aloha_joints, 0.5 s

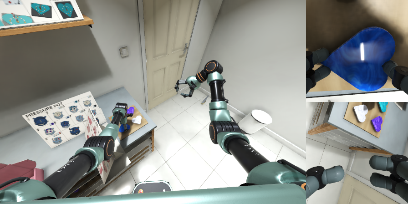R joints 44 14 76 52 -109 -48, 627 -203 1153, 12 60 -79, 44 68 58, 28, tips 0 -23 130, 12 22 131, -12 23 131. L joints 36 -5 40 -11 -81 31, 570 222 832, -7 14 -99, -90 -44 0, 66, tips 0 41 140, 12 -43 145, -12 -42 144. Torso joints 860. Base. Head -3 48. Camera 134 -5 1620, 67 -3 -75, -5 -100 0
[0.637, -0.081, 0.691, -0.200, -1.406, 0.548, 0.52, 0.000, 0.041, 0.140, 0.012, -0.043, 0.145, -0.012, -0.042, 0.144, 0.768, 0.249, 1.328, 0.901, -1.904, -0.840, 0.23, 0.000, -0.023, 0.130, 0.012, 0.022, 0.131, -0.012, 0.023, 0.131, 0.860, 0.000, 0.000, 0.000, -0.051, 0.839]

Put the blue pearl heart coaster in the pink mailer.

[0.621, -0.039, 0.953, -0.106, -1.653, 0.464, 0.41, 0.000, 0.030, 0.139, 0.012, -0.034, 0.145, -0.012, -0.033, 0.143, 0.769, 0.247, 1.326, 0.899, -1.904, -0.840, 0.22, 0.000, -0.023, 0.130, 0.012, 0.022, 0.131, -0.012, 0.023, 0.131, 0.860, 0.000, 0.000, 0.000, -0.050, 0.839]
